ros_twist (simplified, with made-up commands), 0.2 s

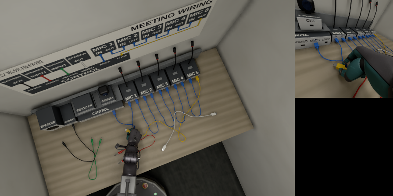R 635 -271 42, 31 23 -92, 59 -81 -1, 0, tips 16 39 121, 15 64 122, 7 32 76, -8 29 71, -16 29 62. Base. Camera 560 -367 1404, 17 -7 -98, -42 -91 0

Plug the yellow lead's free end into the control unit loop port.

twist: {linear: {x: 0.081, y: 0.000, z: 0.000}, angular: {x: -0.01, y: -0.03, z: -0.72}}
gripper: {position: 0.000}
thumb: {thumb_x: 0.000, thumb_y: 0.000, thumb_z: 0.000}
index: {index_x: 0.000, index_y: 0.000, index_z: 0.000}
middle: {middle_x: 0.000, middle_y: 0.000, middle_z: 0.000}
ring: {ring_x: 0.000, ring_y: 0.000, ring_z: 0.000}
little: {little_x: 0.000, little_y: 0.000, little_z: 0.000}
cmd_vel: {linear: {x: 0.000, y: 0.000}, angular: {z: 0.00}}
